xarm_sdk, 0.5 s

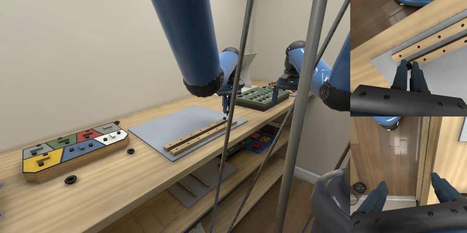R 456 -354 88, 0 0 -100, 74 67 0, 94. L 502 -99 81, 0 -1 -100, 15 99 -1, 12. Base. Camera -189 230 364, 92 -13 -38, -16 -98 -6
right.set_servo_cartesian([456.2, -353.6, 88.1, 179.9, -0.2, 132.1])
right.set_gripper_position(850)
left.set_servo_cartesian([502.1, -99.4, 81.5, -179.6, 0.2, 171.6])
left.set_gripper_position(112)
base.move(0.0, 0.0, 0.0)

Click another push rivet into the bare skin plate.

right.set_servo_cartesian([456.2, -352.9, 88.4, 179.9, -0.1, 132.2])
left.set_servo_cartesian([520.2, 41.1, 90.2, -179.9, 0.2, 181.0])
left.set_gripper_position(0)
